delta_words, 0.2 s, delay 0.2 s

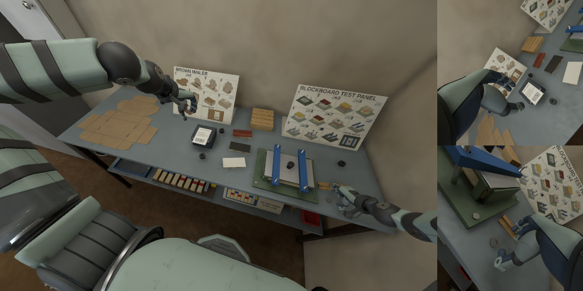R 516 659 206, 0 100 4, 7 -4 100, 30, tips 13 10 92, 13 69 92, 5 36 62, -8 33 56. L -107 346 407, 0 100 0, -45 1 -89, 36, tips 12 -15 104, 20 -63 105, 6 -63 105, -8 -34 55. Base. Head 17 53. Camera 695, 0 80 60, 100 0 0

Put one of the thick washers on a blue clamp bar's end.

R left 1 down 7 away 1 tipaway 1 close 6t500506499i500498499m500500501r500501500 L right 0 tipaway 0 close 1t500500500m500500500r500500500 B500500500
